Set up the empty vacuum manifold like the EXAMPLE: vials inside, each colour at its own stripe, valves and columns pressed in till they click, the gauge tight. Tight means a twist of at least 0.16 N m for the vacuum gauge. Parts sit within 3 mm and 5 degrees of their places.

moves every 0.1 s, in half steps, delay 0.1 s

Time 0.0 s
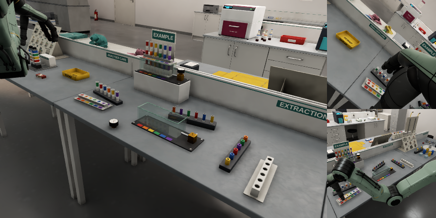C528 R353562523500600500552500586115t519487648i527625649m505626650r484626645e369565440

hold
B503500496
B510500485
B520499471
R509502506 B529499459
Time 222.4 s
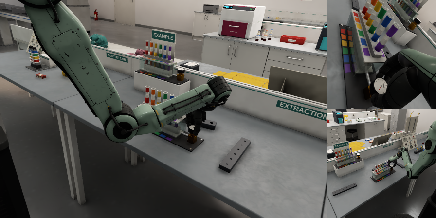C528 R536631457500600500486500599035t520529648i531584650m508583649r486552567e467595399

R500504500500538500500
R500504500500538500500
R498504500500538500500
R498504500498538500500
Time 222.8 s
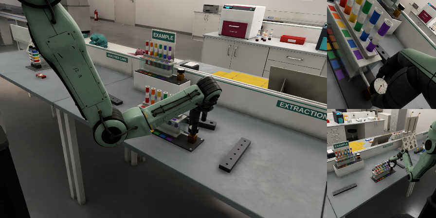C528 R536631457500600501515500599035t520529648i531584650m508583649r486552567e460597397

R500504500498538500500
R500504500500538500500
R498504500500538500500
R498504500500538500500
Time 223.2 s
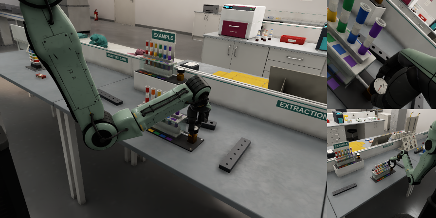C528 R536631457500600500542500591035t520529648i531584650m508583649r486552567e453599395

R500504500500538500500
R500504500498538500500
R500504500498538498500t501522494
R500504500500538498500
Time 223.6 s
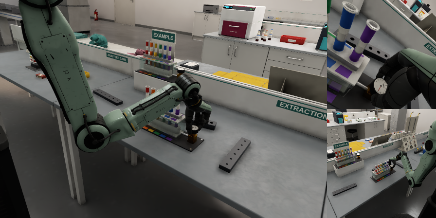C528 R536631456500600500566500575035t520529648i531584650m508583649r486552567e447601394

R500504500500538500500
R500504500500538500500
R500504500500538500500
R500504500498538500500
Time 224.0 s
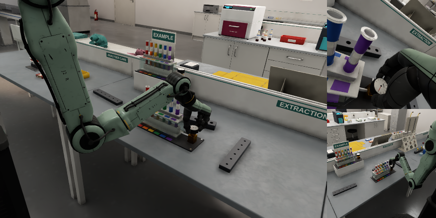C528 R536631456500600501585500553035t520529648i531584650m508583649r486552567e443601394

R500504500498538500500
R500504500500538500500
R500504500500538500500
R500504500498538500500
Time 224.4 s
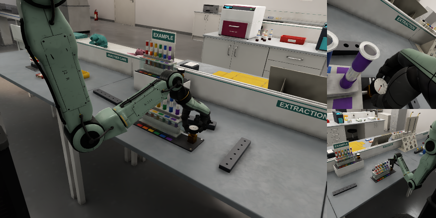C528 R536631457500600501596499527035t520529648i531584650m508583649r486552567e442601395

R500504500498538502500
R500504498500534502500t501516496i499492498m500493498
R500504498500522500500t500506499i499497499m500498499
R500504500500510500500t500499500i500501500m500501500
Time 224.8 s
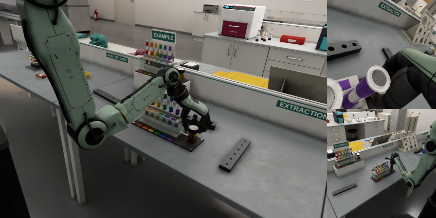C528 R536631457500600501600500500035t520529648i531584650m508583649r486552567e444601398

R502502500
R504498501498500502500i500501500m500501500
R514496501498498500500t501500500i500501500m500501500
R522496501t500498500i500503500m500503500
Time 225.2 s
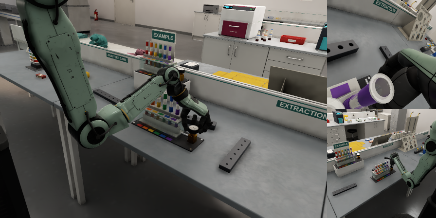C528 R536631457500600500600500495039t519526648i531585650m508584649r486552567e445600399

R518496504t501497499i500506500m500507500r500499503
R512498509t501499499i500506500m500507500r500499506
R510498512r500499506
R507498514t502504500r500499507
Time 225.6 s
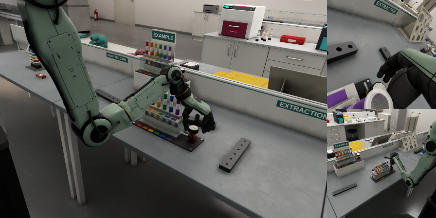C528 R539631457500600500600500496056t518515648i531591650m508591649r487551570e447600400

R507498514t502506500r500499506
R510498512t502508500r500498505
R512498511t502509500
R512498511t501510500
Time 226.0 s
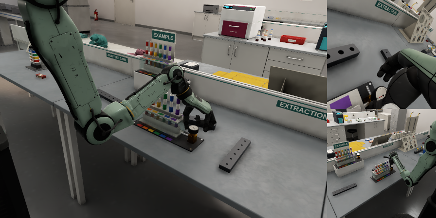C528 R540631460500600500600500496059t519514648i531592650m508592649r487549579e449599402

R512500509t500511500
R513500505
R516500503t498509499
R516500501t497508499
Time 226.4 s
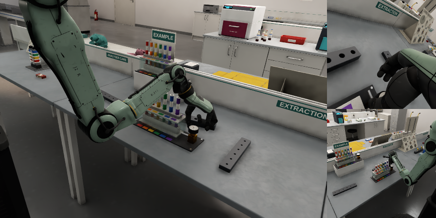C528 R542631462500600500600500496054t523519649i531592650m508592649r487548579e451599404

R516500499t496507499
R515500497t495505499
R513500497t494503499
R513500495t493502499
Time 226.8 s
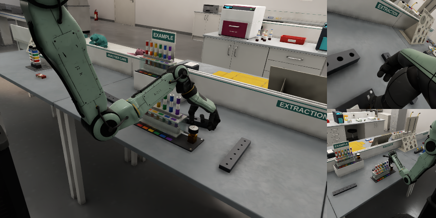C528 R545631463500600500600500496049t523524649i531592650m508592649r487548579e453598405

R514500493t493500499
R514500491t493499500
Rt492499500
Rt492498500
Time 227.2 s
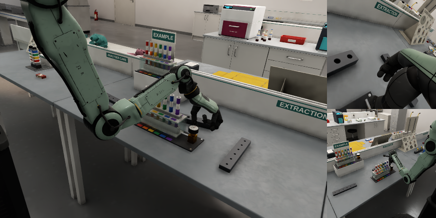C528 R548631463500600500600500496049t522524648i531592650m508592649r487548579e454598406

Rt492497500
Rt491495500
R499500494
R504500491t491494500
R507500487t490493499
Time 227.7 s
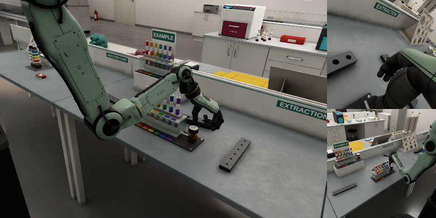C528 R549631463501600500600499496049t521524649i531592650m508592649r487548579e454597406

R507500485
R505500485t490492499
R504500482
R504500482t491491500
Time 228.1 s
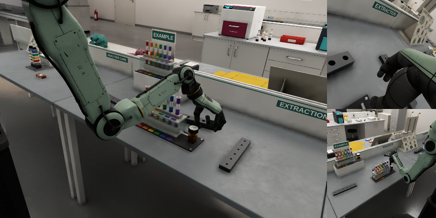C528 R551631461501600500600499495050t520524648i531592650m508592649r487548579e455597406

R500502482t491490500
R497502483t492489500
R495502483t493487500
R495502485t496486500
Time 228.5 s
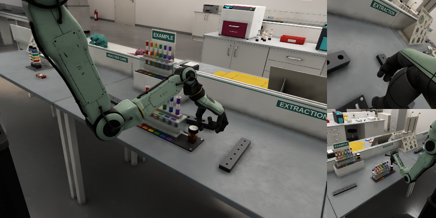C528 R552631458501600500600499495049t516524648i531592650m508592649r487548579e455597405

R495502485
R493502486t501486501
R490502488t503487501
R490502490t504488501
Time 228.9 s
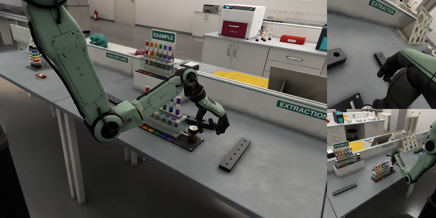C528 R552631455501600500600499496053t512520648i531592650m508592649r487548579e454598403

R488502489t506489500
R486504491t507490500
R485504493t508491500
R487502495t509492501
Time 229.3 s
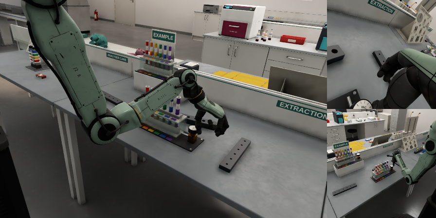C528 R551631452501600500600499496056t514517648i531592650m508592649r487548579e453599401

R486502497t509493501
R484502497t508495501
R484502499t508496500
R484502501t508498500
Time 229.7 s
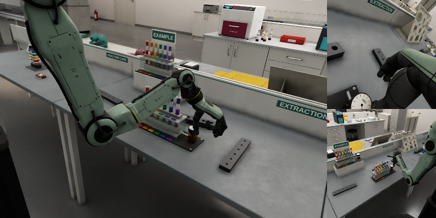C528 R549631450500600500600500497059t517515649i531592650m508592649r487548579e450599400

R483502503t508499500
R485500503
R487500505t507500500
R486502507t507501500
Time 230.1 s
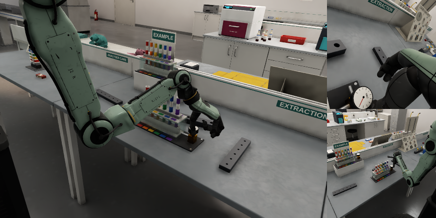C528 R546631449501600500600499497058t519515649i531592650m508592649r487548579e448600399

R486500507t506502501
R486500509t506503501
R487500512
R489502512t506503500
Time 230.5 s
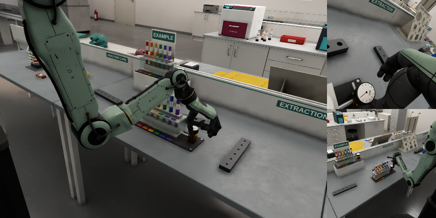C528 R543631450501600500600499497057t520516649i531592650m508592649r487548579e446600398

R491502512t506504500
R491502512
R493502515t506505500
R495502515t505506499
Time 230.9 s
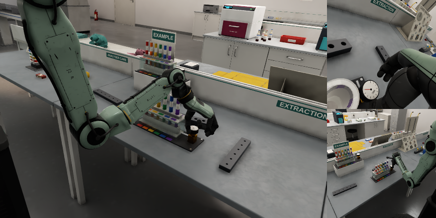C528 R540631452500600500600500497057t520516649i531592650m508592649r487548579e446600398

R497500516
R499500516t504507499
R501500516
R501500515t504508500
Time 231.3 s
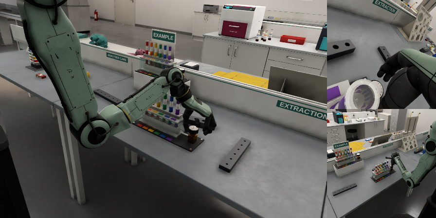C528 R539631455500600500600500497057t521516649i531592650m508592649r487548579e446600399

R503500515t503509500
R505500513
R507500514t501509499
R509500514t501510499
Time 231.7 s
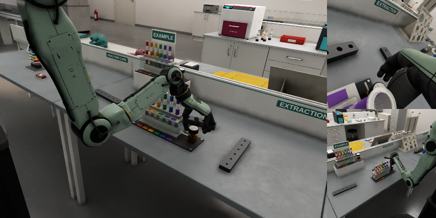C528 R539631458500600500600500497056t522517649i531592650m508592649r487548579e447600400

R510500512t500510499
R512500511t499510499
R512498509t498510499
R513498507t497510499
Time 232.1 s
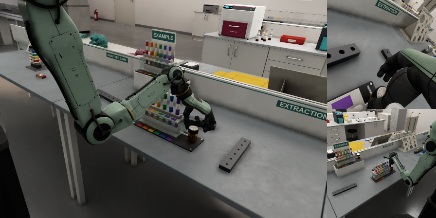C528 R540631461500600500600500496055t523519649i531592650m508592649r487548579e448599402

R513500505t496509499
R516500503t495509499
R516500501t494508499
R516500501
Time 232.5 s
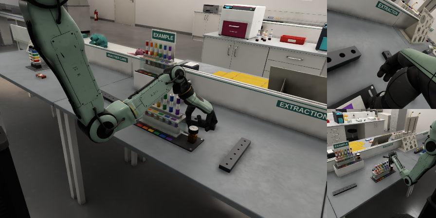C528 R542631462500600500600500496052t524521649i531592650m508592649r487548579e450599404

R515498499t493505499
R515500497t493502499
R515500495t492501499
R514500493t493499499
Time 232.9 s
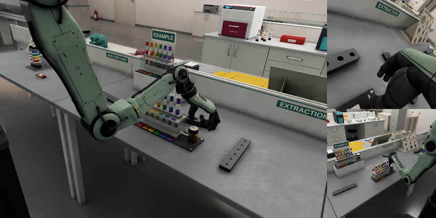C528 R545631463500600500600500496048t522525648i531592650m508592649r487548579e453598405

R512500492t492498499
R512500490t492497499
Rt491498500
Rt491497500
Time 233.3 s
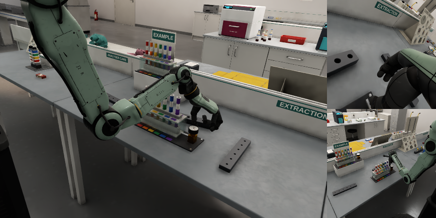C528 R548632463500600500600500496050t521524648i531592650m508592649r487548579e454598406

Rt491496500
hold
R499500494t490495500
R504500491t490494500
R507500487t490493500
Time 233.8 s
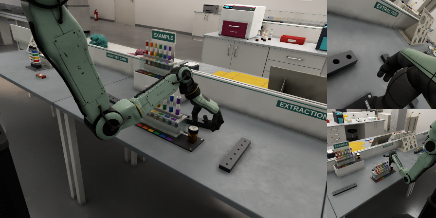C528 R549631463501600500600499495050t521523648i531592650m508592649r487548579e454597406

R508500483t489494499
R506500483
R504500480t489493499
R502500480t489491499
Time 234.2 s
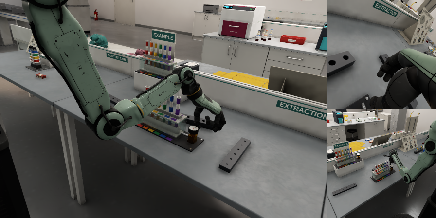C528 R551631461501600500600499495050t520523649i531592650m508592649r487548579e455597406

R500502482
R497502483t493488500
R495502485t496487500
R495502485t498486500
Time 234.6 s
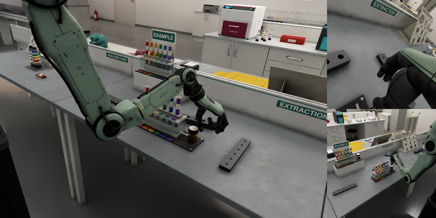C528 R553631458501600500600499496049t514524648i531592650m508592649r487548579e455597405

R493504484t500486500
R493504486t501486501
R490502488t503487501
R488502489t505488501
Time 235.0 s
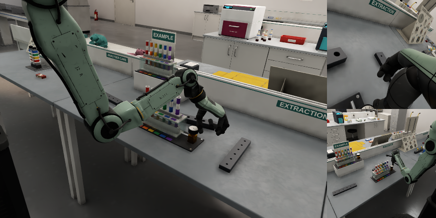C528 R553631455501600500600499496053t512520648i531592650m508592649r487548579e454598403

R488504489t507489501
R486504491t508489501
R485504493t508490500
R485504495t508491500
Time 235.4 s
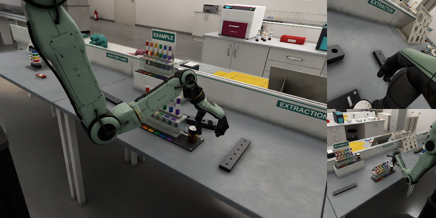C528 R551631452501600500600499496055t514518649i531592650m508592649r487548579e453599401

R484504497t509492500
R484502499t509494501
R484502501t509497501
R485502501t509498501
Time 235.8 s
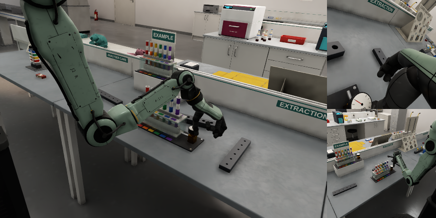C528 R549632450500600500600500497059t517514649i531592650m508592649r487548579e450599400

R485502501t509500500
R485502503t508500500
R485502505t507501500
R484502507
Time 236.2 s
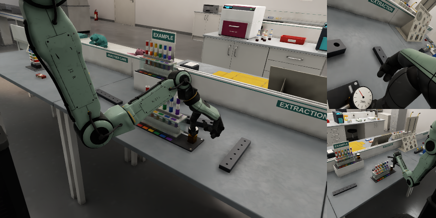C528 R546632449500600500600500497057t519516649i531592650m508592649r487548579e448600398

R486500507t506501500
R488500510t506502500
R487500512
R489500512t506503500
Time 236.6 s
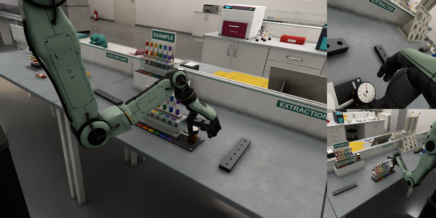C528 R543632450500600500600500497057t520516649i531592650m508592649r487548579e446600398

R491500512t505504500
R491500512t505505500
R493500515
R495500515t505506500
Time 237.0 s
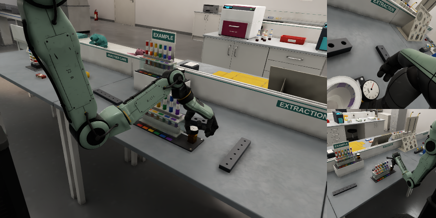C528 R540632452500600500600500497057t520516649i531592650m508592649r487548579e445601398

R497500516t504507500
R499500516
R501500516t504508500
R499500514t501504500i500499500m500499500
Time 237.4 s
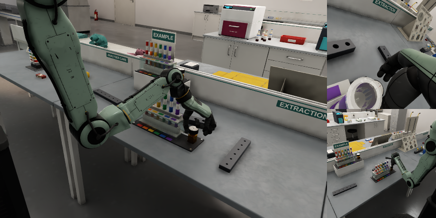C528 R539632455500600500600500497057t521516649i531592650m508592649r487548579e446600399

R492502511t499505499
R483504505500496500500t499511499i499496500m500496500r500501498
R485502501500474500500t500518497i499492499m500493498r500500496
R494500501500448500500t501522496i499488498m499489497
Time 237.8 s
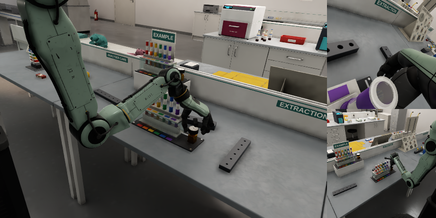C528 R537632457500600500600500498050t520522648i531591650m508591649r487548579e445601399

R500500498500438500500t499495501i500502501m500502501r500500502
R502498498502436500500t498492501i501506501m500506502
R502500498502436500500t498491501i501506501m501506502r500500503
R502500498502438500500t499496500i500502500m500502500
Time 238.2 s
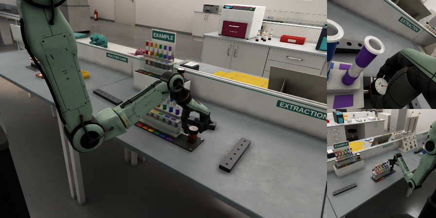C528 R536632457500600499592500540045t520524649i530588650m508589649r487548579e442601394

R502498500502438500500t499500500
R500498500500436500500t500501500
R500500498500434500500t500501500
R502500498502432500500
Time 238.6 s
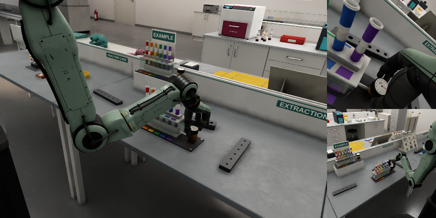C528 R536632457500600499562500579050t519521649i531591650m508591649r487548580e447601394

R502500500502428502500
R500500500500424502500
R500500500500418502500
R500498500500422502500
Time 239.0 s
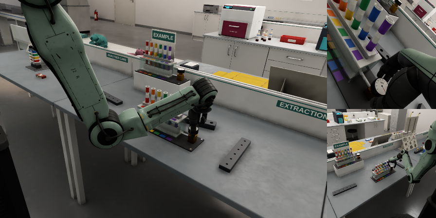C528 R536633457501600500511500599050t519521649i531591650m508591649r487548580e459598397

R502498500500454502500
R500498500500486502500
hold
hold
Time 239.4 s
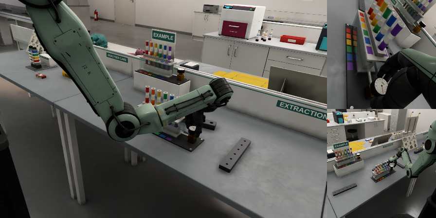C528 R536633457500600500474500597050t519521649i531591650m508591649r487548580e470593400

R500500500500498500500t500502500i500497500m500499500
Rt500505500i500495500m500495500
Ri500494500m500492500
R500500500500502500500t500505500i500494500m500496500
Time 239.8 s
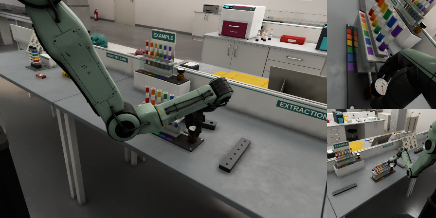C528 R536632457500600501474500596046t519523649i530588650m508589649r487548580e470593400

Rt500504500i500495500m500496500
R500500498500508500500t501500500i500499500m501500500
R500500498500538500500t501508499i500495499m500496499r500500499
R500500500500570500500t502517496i499491497m499492497r500500496
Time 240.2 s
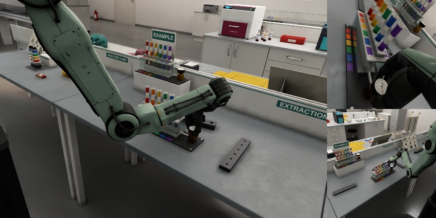C528 R536632457500600501476500597039t519526649i531584651m508584650r487548580e469594400

R498500500500580500500t502522494i498488496m499489496
R498500500500578500500i498489497r500500496
R500500500500576498500t503522495i498487498m500488497r500500497
R500498500500572498500t505522495r500500497
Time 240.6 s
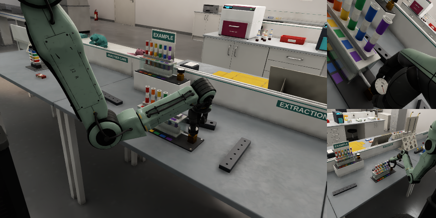C528 R536633457499600500531500595035t517529648i531583650m508583649r487548575e455599396

R500498498500566498500i498488497r500501497
R502500498498564498500t508521495i498489497m499489496r500501497
R502500498498564500500t509519496i498490498m499490497r500501497
R500500498500564500500t511517497i498491498m500491497r500501497
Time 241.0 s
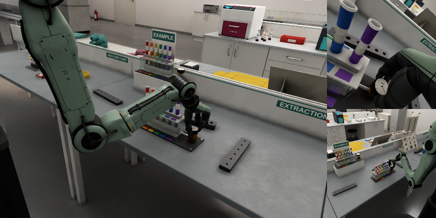C528 R536633457500600500574500567034t513529648i532582650m508583650r487549571e445601394

R498500502500564500500t513516497m500494498
R495498503498566500500t513514498i498491498m500496499r500501498
R497500505498566500500t513512498i498492498m500497499r500502499
R499500506500560500500t509508499i498494499m500498500r500501499
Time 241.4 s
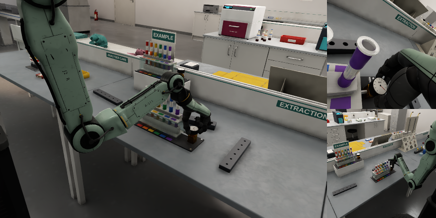C528 R536632456500600500597500524033t513530648i532583651m508580649r487550568e442601395

R499500506500538500500t502502500i500498500m500499500r500499501
Rt499501500i501500500m500500499
Rt499500500i500501500
R499502504500498502500t501500500m500501500
